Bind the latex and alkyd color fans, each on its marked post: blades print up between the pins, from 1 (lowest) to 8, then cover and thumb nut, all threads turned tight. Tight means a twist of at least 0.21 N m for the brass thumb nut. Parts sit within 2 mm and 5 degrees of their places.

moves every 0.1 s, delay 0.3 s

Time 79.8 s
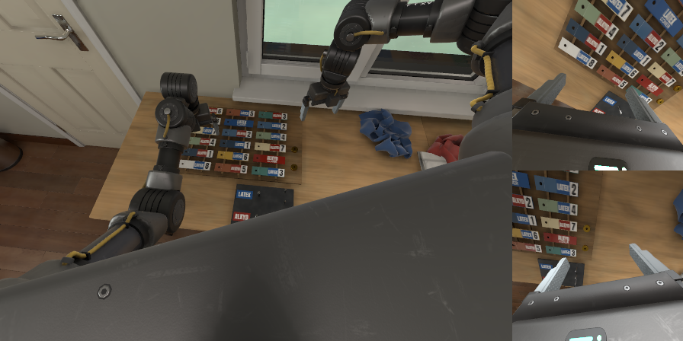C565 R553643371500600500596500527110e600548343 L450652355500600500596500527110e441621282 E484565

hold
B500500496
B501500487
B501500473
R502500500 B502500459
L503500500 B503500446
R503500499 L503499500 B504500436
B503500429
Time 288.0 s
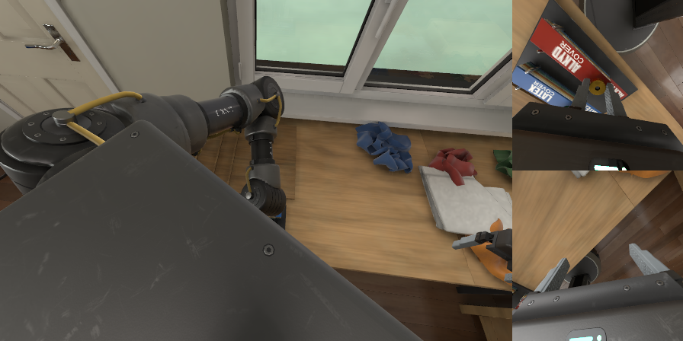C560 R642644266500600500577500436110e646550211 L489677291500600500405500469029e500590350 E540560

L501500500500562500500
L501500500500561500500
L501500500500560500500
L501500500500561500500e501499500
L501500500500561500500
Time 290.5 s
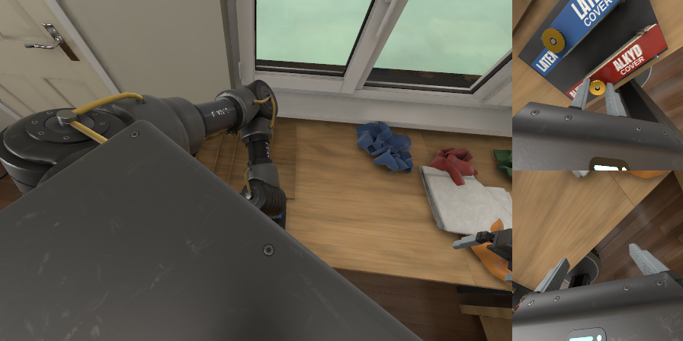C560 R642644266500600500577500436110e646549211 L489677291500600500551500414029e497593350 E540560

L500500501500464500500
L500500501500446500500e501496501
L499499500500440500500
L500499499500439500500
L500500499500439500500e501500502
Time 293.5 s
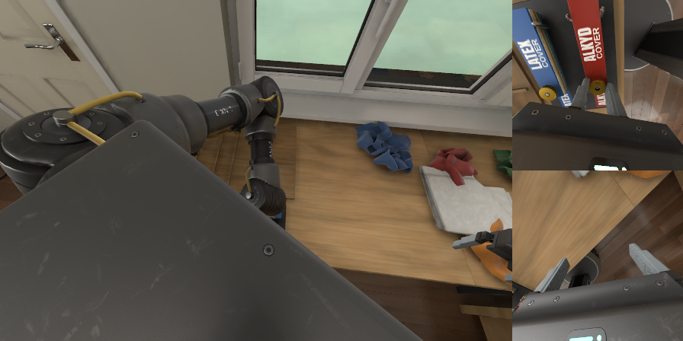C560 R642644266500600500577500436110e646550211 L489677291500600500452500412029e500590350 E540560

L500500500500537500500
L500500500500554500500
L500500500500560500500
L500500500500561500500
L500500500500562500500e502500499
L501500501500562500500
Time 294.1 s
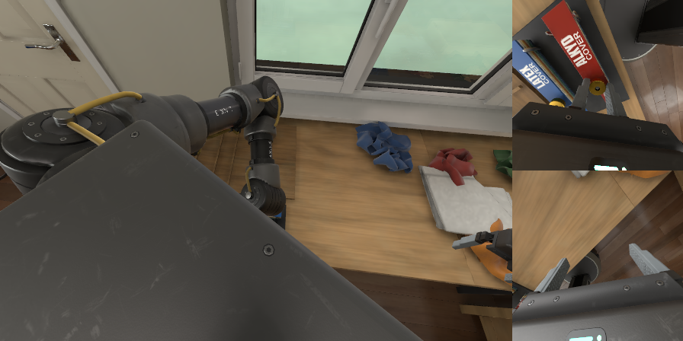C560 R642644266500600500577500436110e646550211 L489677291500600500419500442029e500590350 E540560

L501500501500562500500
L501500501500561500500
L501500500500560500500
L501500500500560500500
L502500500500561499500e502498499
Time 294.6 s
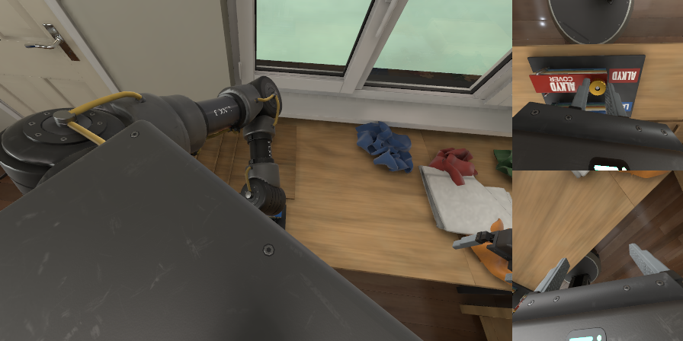C560 R642644266500600500577500436110e646549211 L489677291500600500407500536029e499590350 E540560

L502500500500561499500
L502500500500562499500
L502500500500561499500
L502500499500562500500
L502500499500561500500
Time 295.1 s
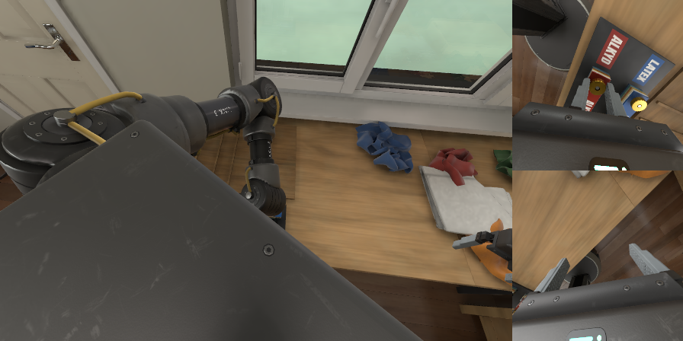C560 R642644266500600500577500436110e646550211 L489677291499600500499500600029e499591350 E540560

L502500499499561500500
L502500499499561499500e497499501
L501500499499561500500
L501500499499560500500
L501500499499561500500
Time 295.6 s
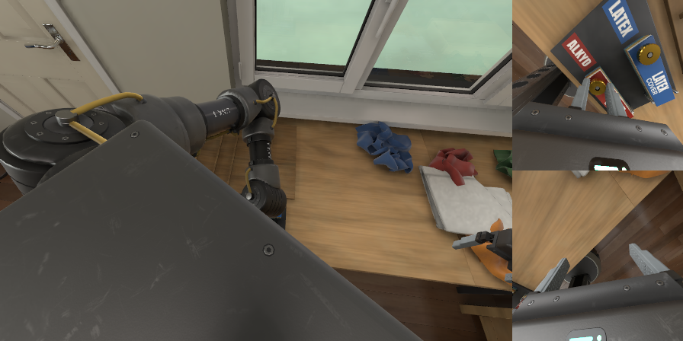C560 R642644266500600500577500436110e646550211 L489677291499600501582500557029e498592350 E540560

L501500499500561500500
L501500499500562500500
L500499499500548500500
L500499499500524500500
L500499499500507500500
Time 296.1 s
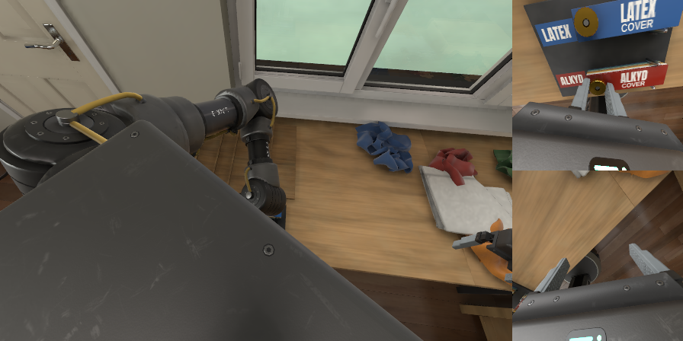C560 R642644266500600500577500436110e646550211 L489677291500600500582500443029e497592350 E540560

hold
hold
L500499499500500500510
hold
hold
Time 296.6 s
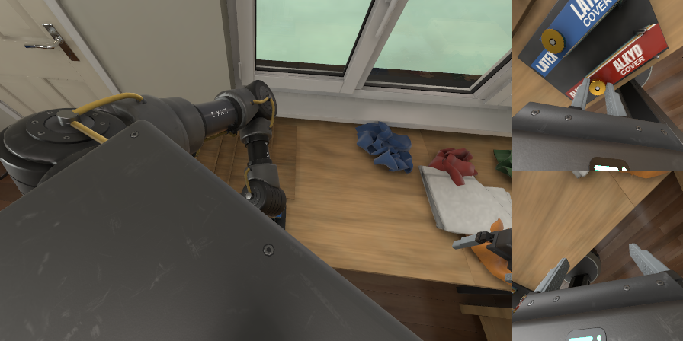C560 R642644266500600500577500436110e646550211 L489677291500600500550500414029e496593350 E540560

hold
L500500500500486500500
L500501501500463500500e501497501
L500501501500445500500
L500500500500438500500
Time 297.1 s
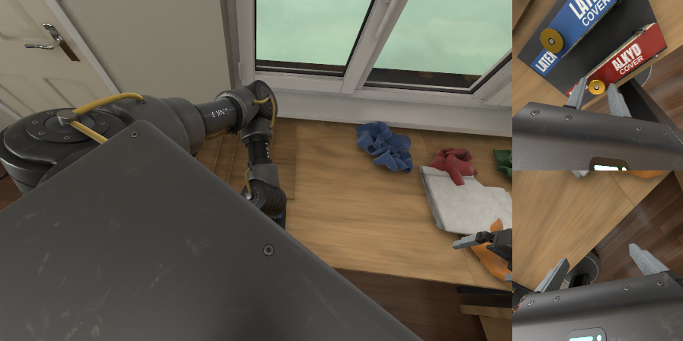C560 R642644266500600500577500436110e646550211 L489677291500600500551500414039e497593350 E540560

L499499499500438500500e502499500
L499499499500438500500
L500500500500438500500
L500500500500438500500e502498501
L500500500500437500500
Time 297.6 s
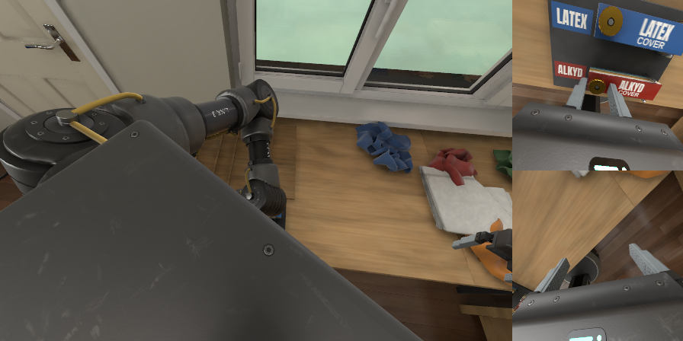C560 R642644266500600500577500436110e646550211 L489677291500600500600500495039e497592350 E540560

L500500500500438500500
L500500500500438500500
L499500500500438500500e504497498
L500500500500438500500
L500500500501439500500
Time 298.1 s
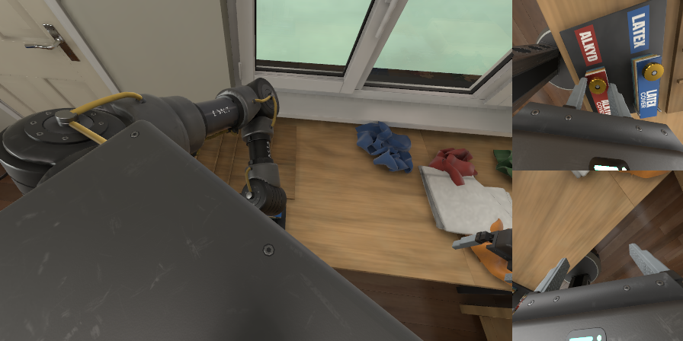C560 R642644266500600500577500436110e646550211 L489677291500600500558500582039e498592350 E540560

L500500500501439500500
L500500500500438500500
L500500500500437500500
L500500500500438500500e504497499
L500500500500438500500
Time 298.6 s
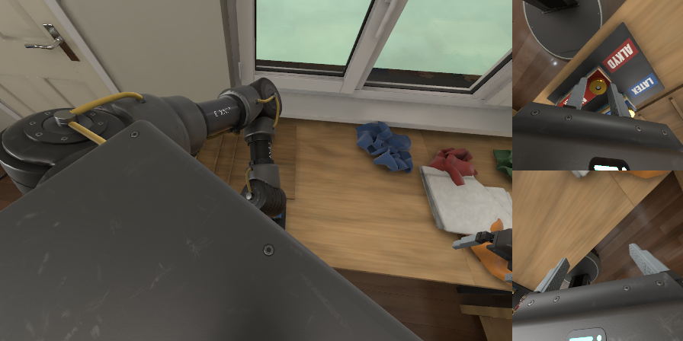C560 R642644266500600500577500436110e646550211 L489677291500600500454500589039e499591350 E540560

L500499500500438500500
L499500500500437500500
L500500500500438500500
L500500500500438500500e504497498
L500500500500438500500
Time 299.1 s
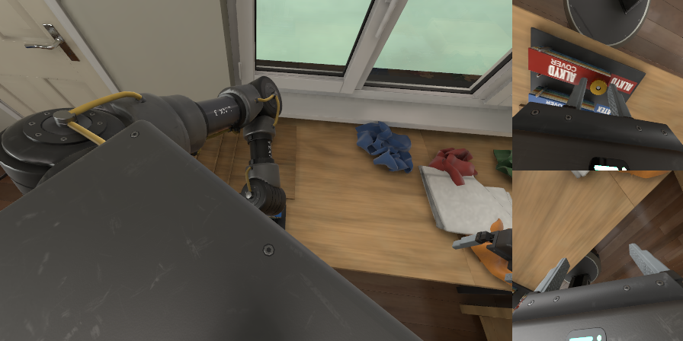C560 R642644266500600500577500436110e646550211 L489677291500600500401500486039e499590350 E540560

L500500500500438500500
L500500499500438500500
L500499499500451500480
L499500500500475500500
hold
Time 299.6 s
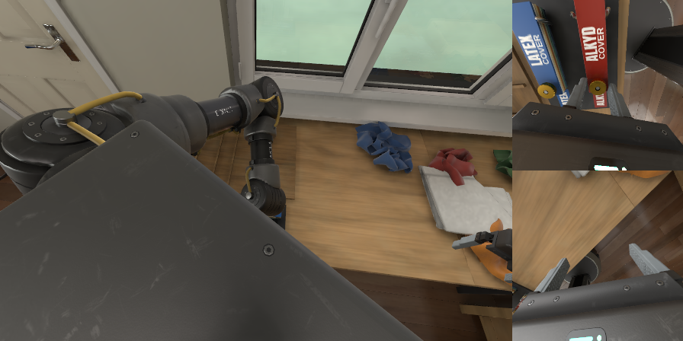C560 R642644266500600500577500436110e646550211 L489677291500600500468500405039e500590350 E540560

L500500500
hold
hold
L500500500499514500500e500497501
L500500500499537500500
L500500500500555500500
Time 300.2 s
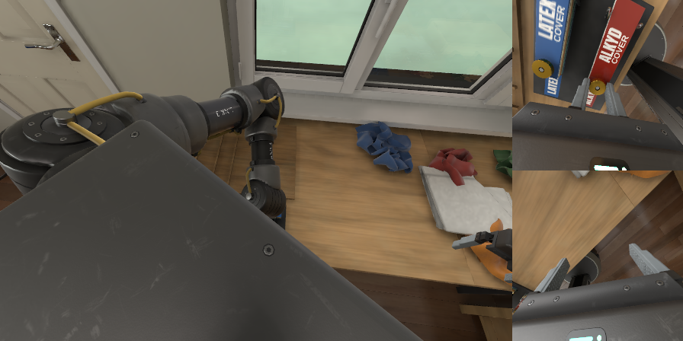C560 R642644266500600500577500436110e646550211 L489677291500600501501501400029e501590349 E540560

L500500500500561500500
L500500500500562500500
L500500500500562500500
L500500500500562500500
L500500500500561500500e501499499
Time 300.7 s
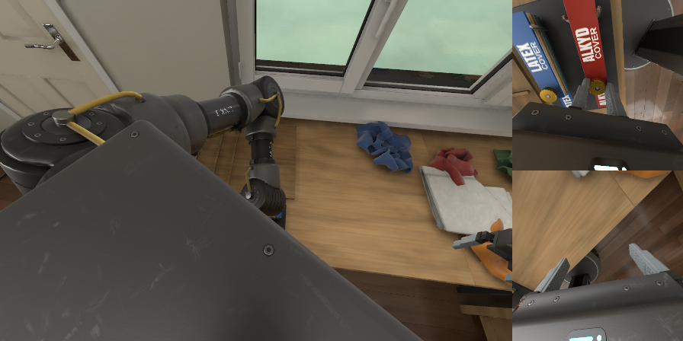C560 R642644266500600500577500436110e646549211 L489677291500600500439500421029e500590350 E540560

L501500500500562500500
L501500500500562500500
L501500500500563500500
L501500500500563500500
L501500500500562500500e501499499
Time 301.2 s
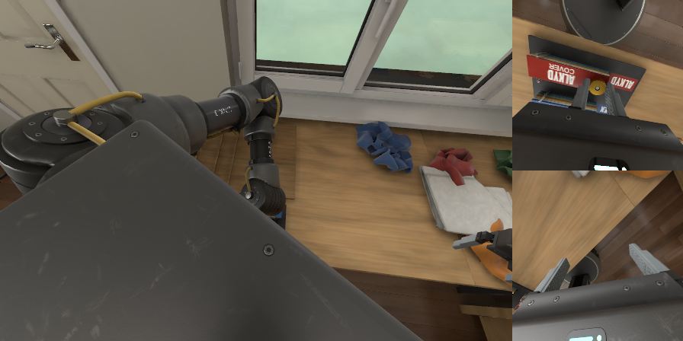C560 R642644266500600500577500436110e646550211 L489677291500600500402500518029e499590350 E540560

L501500500500562500500
L501500500500561500500
L502500500500561499500
L502500500500562499500
L502500499500563499500e501500499
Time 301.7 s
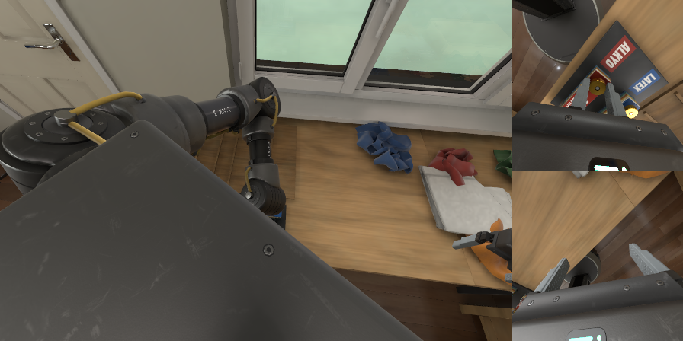C560 R642644266500600500577500436110e646550211 L489677291500600500473500596029e498591350 E540560

L502500499500562500500
L501500499500562500500
L501500499500561500500
L501500499499561500500
L501500499499562500500
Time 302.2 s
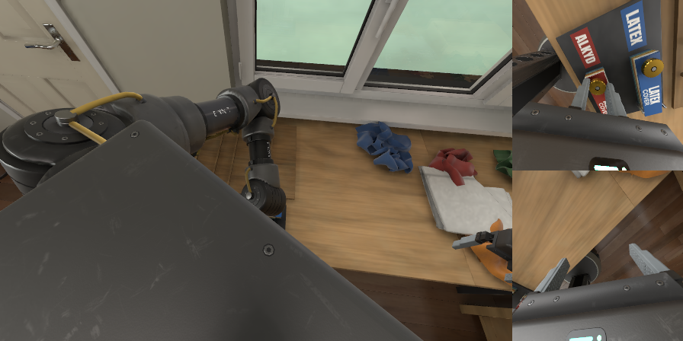C560 R642644266500600500577500436110e646550211 L489677291499600500574500568029e499591350 E540560

L501500499499563500500e499499501
L501500499499562500500
L501500499500562500500
L500500499500548500500
L500500499500525500500
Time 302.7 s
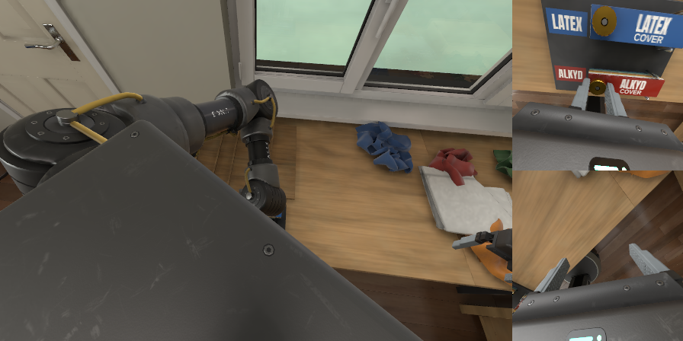C560 R642644266500600500577500436110e646550211 L489677291500600500593500464029e497592350 E540560

hold
hold
hold
L500500499500499500510
hold
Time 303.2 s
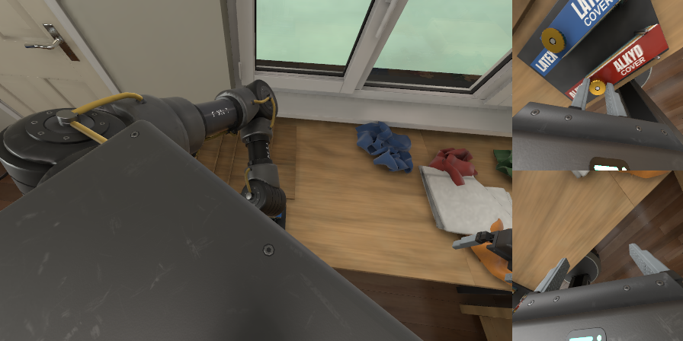C560 R642644266500600500577500436110e646550211 L489677291500600500551500414029e497593350 E540560

hold
hold
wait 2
L500500500500487500500
L500499500500463500500
L500499500500445500500
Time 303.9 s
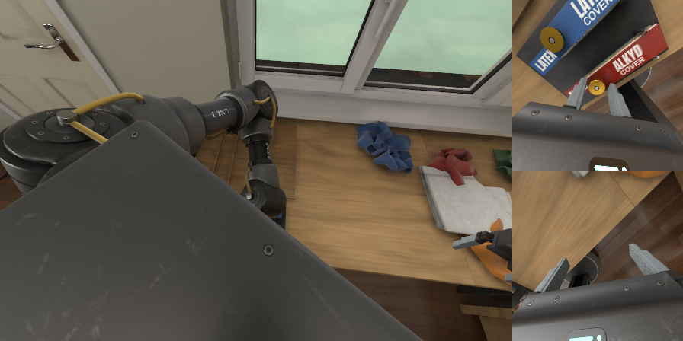C560 R642644266500600500577500436110e646550211 L489677291500600500552500415039e497593350 E540560

L500500500500439500500e501497501
L500500500500438500500
L500500500500438500500
L499500500500438500500e501499500
L499500500500438500500
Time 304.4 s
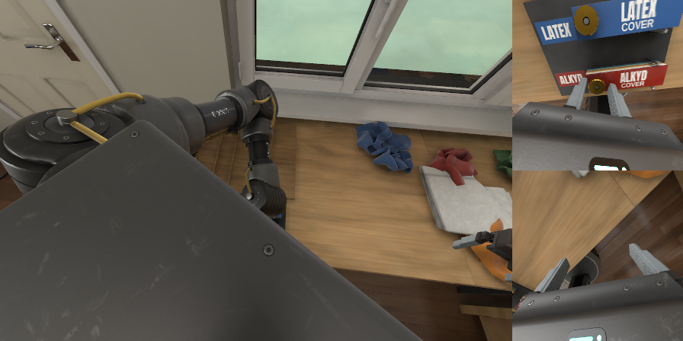C560 R642644266500600500577500436110e646550211 L489677291500600500593500464039e497592350 E540560

L500500500500438500500
L500500500500438500500
L500500500500438500500e504497498
L500500500501437500500
L500500500501438500500
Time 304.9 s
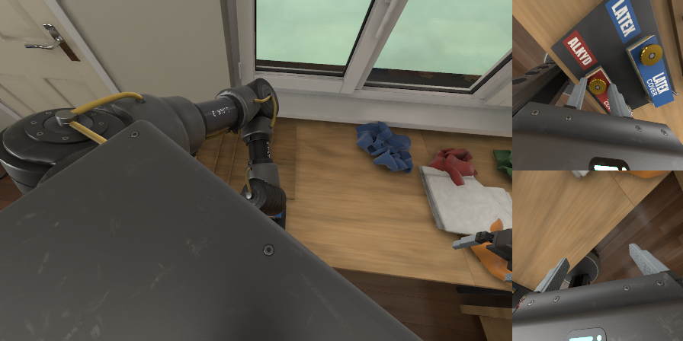C560 R642644266500600500577500436110e646550211 L489677291500600500580500559039e497592351 E540560

L500500500500439500500
L500500500500439500500
L500500500500438500500
L500500500500438500500e504497498
L500499500500438500500
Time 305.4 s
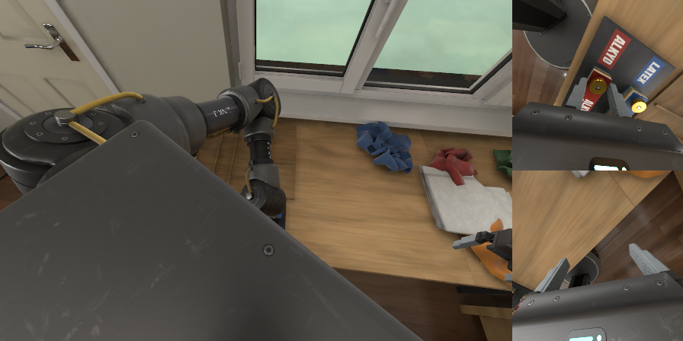C560 R642644266500600500577500436110e646550211 L489677291500600500472500596039e498591350 E540560

L500499500500438500500
L500500500500438500500
L500500500500438500500
L500500500500438500500
L500500500500438500500e505497498
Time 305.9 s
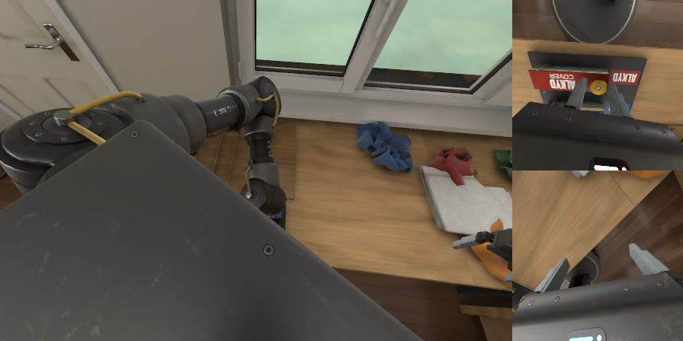C560 R642644266500600500577500436110e646550211 L489677291500600500402500518039e499590351 E540560

L500500500500438501500
L500500500500438501500
L500500500500437500500
L499500500500451500461
L499500499500475500500
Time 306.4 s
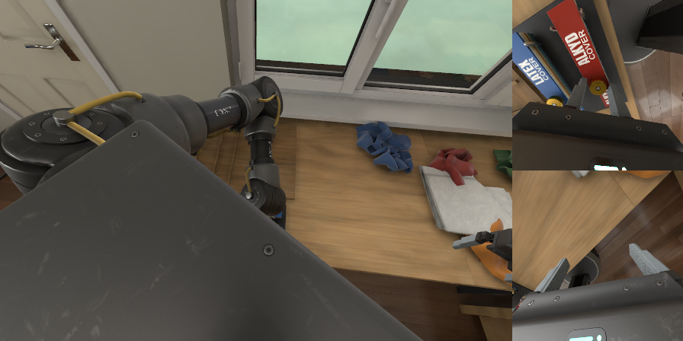C560 R642644266500600500577500436110e646550211 L489677291500600500431500427039e500590350 E540560

hold
hold
hold
hold
L500500500500513500500
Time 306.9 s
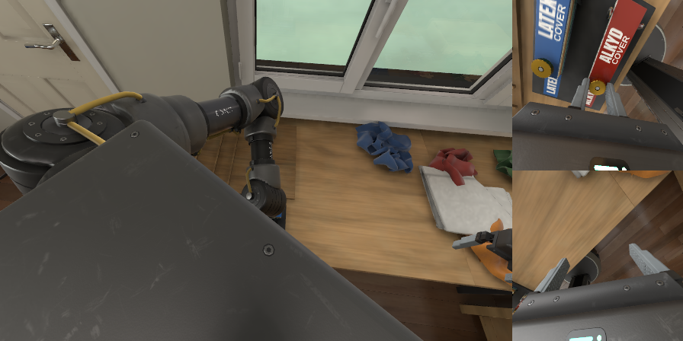C560 R642644266500600500577500436110e646550211 L489677291500600500503500400030e500590350 E540560

L500500500500536500500e500499501
L500500500500553500500
L500500500500559500500
L500500500500560500500
L500500500500561500500e500500501
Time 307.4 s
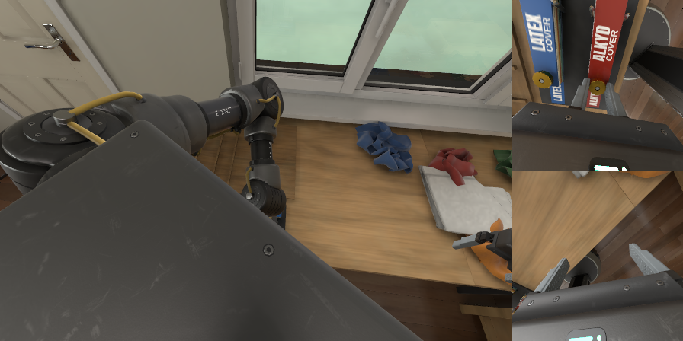C560 R642644266500600500577500436110e646550211 L489677291500600500481500402029e500590350 E540560

L500500500500560500500
L500500500500560500500
L501500500500560500500
L501500500500560500500
L501500500500559500500e501498500
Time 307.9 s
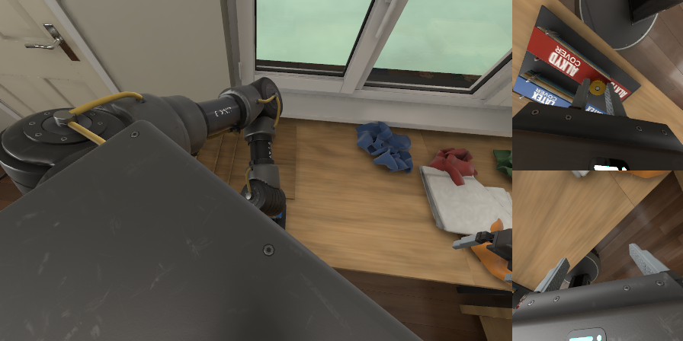C560 R642644266500600500577500436110e646550211 L489677291500600500405500470029e500590350 E540560

L501500500500560500500
L501500500500560500500
L501500500500561500500
L501500500500560500500
L502500500500560500500
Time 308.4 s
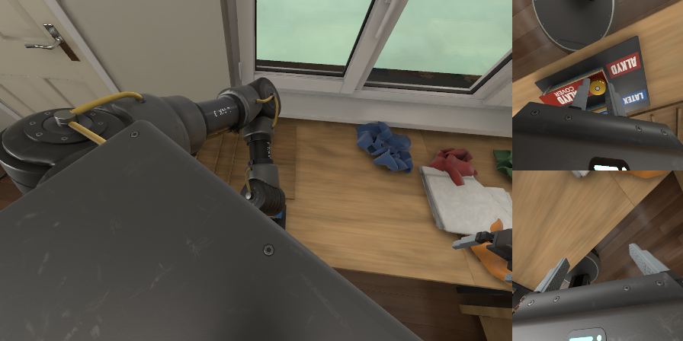C560 R642644266500600500577500436110e646550211 L489678291500600500435500576029e499591350 E540560

L502500500500557500500e502499499
L502500500500552500500
L502500499500548499500
L501500499500546499500
L500500500500546500500
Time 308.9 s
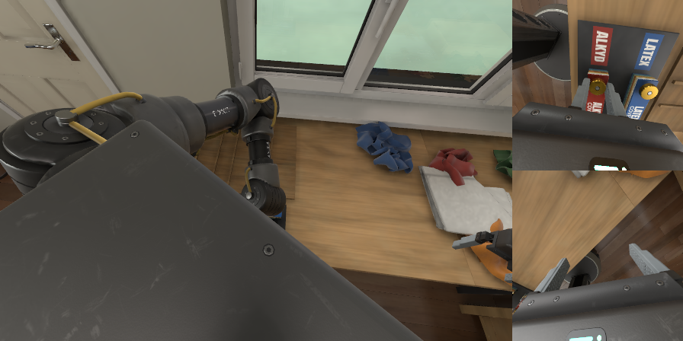C560 R642644266500600500577500436110e646550211 L489678291499600500523500597029e498592350 E540560

L499500501500546500500
L500500501500546500500e500498501
L500500501500548500500
L501500500500547500500
L501499500500546500500
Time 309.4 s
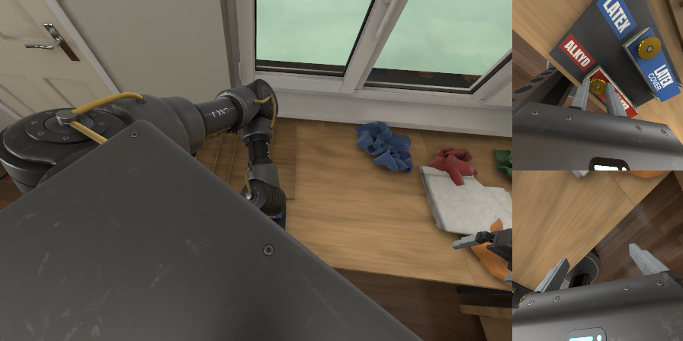C560 R642644266500600500577500436110e646550211 L489678291500600500587500549029e497592351 E540560

L501499500500537500500
L501500500500520500500
hold
hold
L501500500500509499500
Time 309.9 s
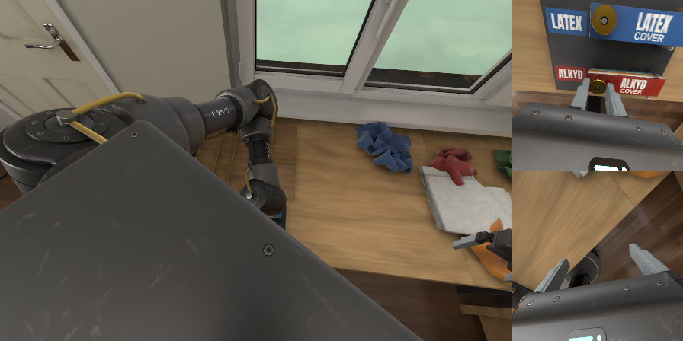C560 R642644266500600500577500436110e646550211 L489678291500600500596500471029e497592350 E540560

L501500500500517500500
L501500499500514500500
L501500499500507500500
hold
hold
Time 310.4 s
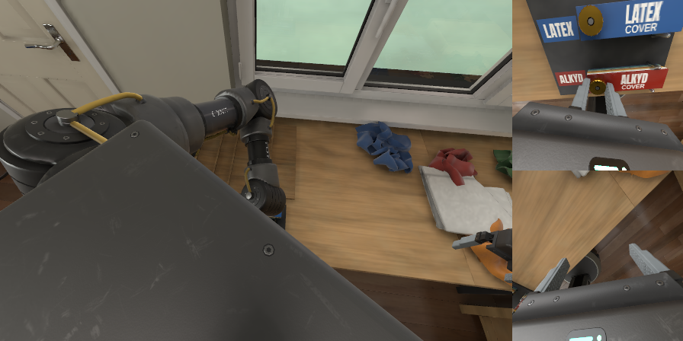C560 R642644266500600500577500436110e646550211 L489678291500600500590500456029e497593351 E540560

L501500499500501500522
hold
hold
hold
L499498500
L499493500500498500500
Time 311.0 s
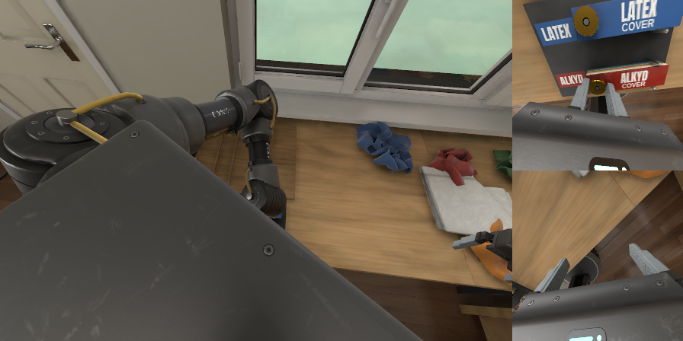C560 R642644266500600500577500436110e646550211 L489678291500600500588501453031e497593350 E540560

L501485501500496500500
L508476505500492500500e520474501
L516469510500490500540e524458505
L527471517500488500540e513451513
L534477521500488500540e499455519
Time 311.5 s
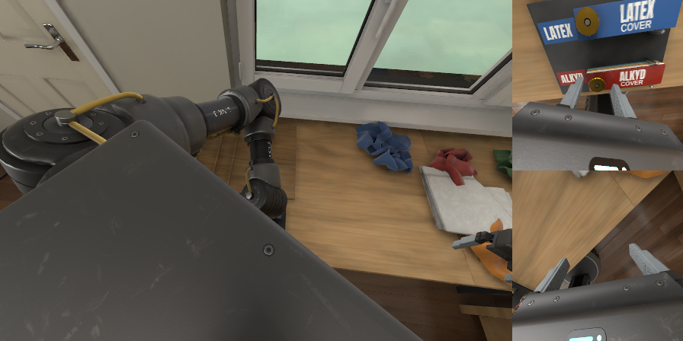C560 R642644266500600500577500436110e646550211 L489675291500600500589500455050e500590350 E540560

L538481525500487500540e489461521
L539482525500487500527e489466517
L541482526500487500500e491467513
L543482526500487500500e493468511
L543482526500487500500e494473508
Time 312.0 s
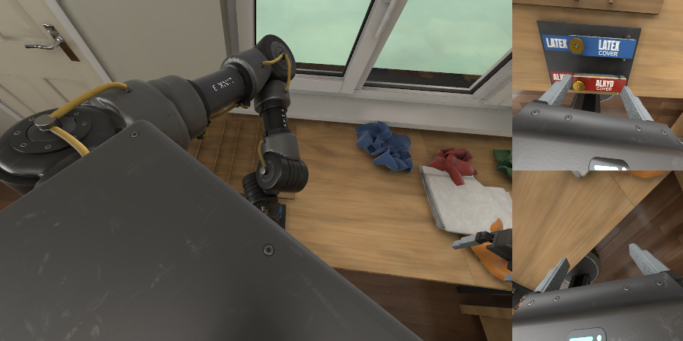C560 R642644266500600500577500436110e646550211 L503661300500600500597500474098e504569356 E540560

L541482526500487499500e496477504
L530487519500490499500e498483503
L519492512500494500500
L509496506500497500500
hold
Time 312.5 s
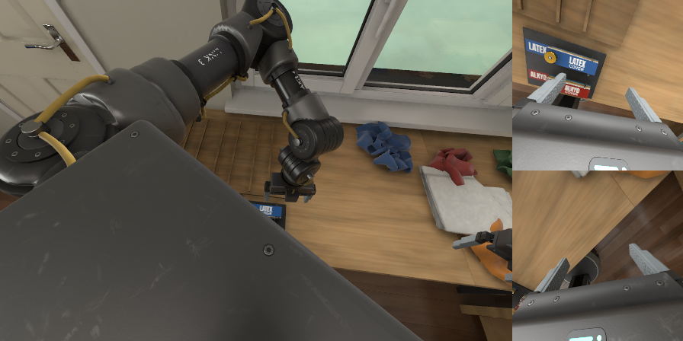C560 R642644266500600500577500436110e646550211 L522653312499600500600501495110e500554361 E540560

hold
hold
hold
hold
hold
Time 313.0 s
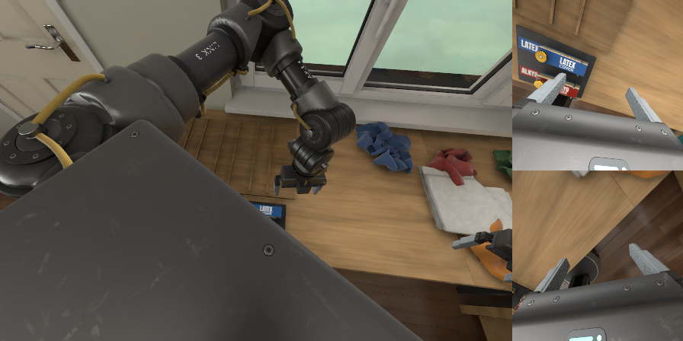C560 R642644266500600500577500436110e646550211 L530650317500600500600500504110e501551361 E540560

hold
hold
hold
hold
hold
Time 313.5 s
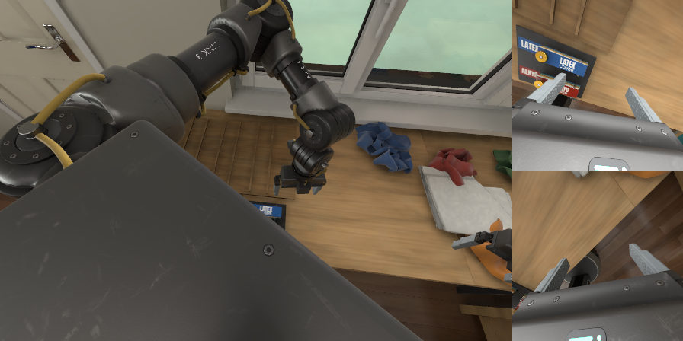C560 R642644266500600500577500436110e646550211 L530650317500600500600500504110e501551361 E540560

done
